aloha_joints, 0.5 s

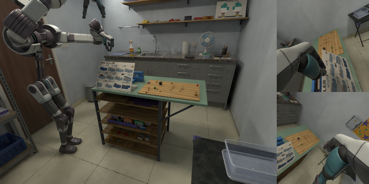R joints 113 47 -57 104 -104 106 -131, 650 -222 1494, 0 0 -100, 100 0 0, 119, tips 21 -14 152, 30 130 154, 6 130 155. L joints 92 38 -66 117 54 -98 68, 661 59 1222, 0 1 -100, -100 0 0, 0, tips 21 -50 153, 25 -67 155, 8 -55 85. Torso joints 545. Base. Camera 1025 -1338 1395, -6 91 -41, 100 5 -4
[1.604, 0.658, -1.155, 2.036, 0.943, -1.715, 1.187, 0.00, 0.021, -0.050, 0.153, 0.025, -0.067, 0.155, 0.008, -0.055, 0.085, 1.973, 0.827, -0.994, 1.814, -1.822, 1.855, -2.280, 1.00, 0.021, -0.014, 0.152, 0.030, 0.130, 0.154, 0.006, 0.130, 0.155, 0.545, 0.000, 0.000, 0.000]

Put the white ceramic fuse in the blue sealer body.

[1.604, 0.661, -1.154, 2.037, 0.943, -1.714, 1.187, 0.00, 0.022, -0.052, 0.152, 0.026, -0.064, 0.154, 0.009, -0.055, 0.084, 1.974, 0.825, -0.995, 1.814, -1.822, 1.856, -2.278, 1.00, 0.021, -0.014, 0.152, 0.030, 0.130, 0.154, 0.006, 0.130, 0.155, 0.545, -0.001, -0.029, 0.023]
